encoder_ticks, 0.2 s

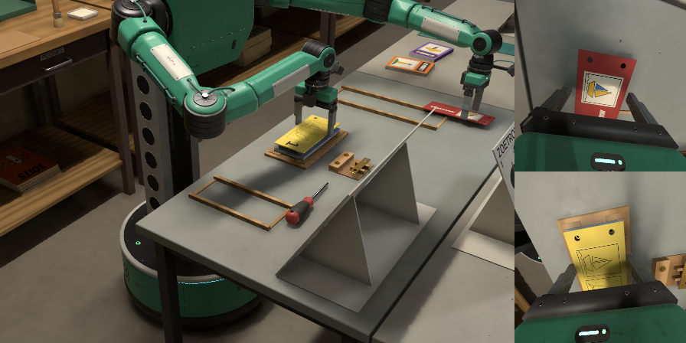R joints 73 15 -80 103 -105 98 -13, 499 33 49, -1 0 -100, 99 14 -1, 94. L joints 79 41 -80 45 90 -84 -168, 759 464 24, 2 -15 -99, 15 -98 15, 104. Torso joints 578. Base. Camera 1470 -1241 897, -58 62 -53, 73 68 0
2880,2216,1139,3215,857,3168,1905,94,2947,2515,1139,2565,3076,1091,133,104,578,0,0,2048

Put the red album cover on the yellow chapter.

2876,2215,1135,3212,852,3164,1906,89,2943,2511,1141,2559,3076,1095,129,104,579,0,0,2048
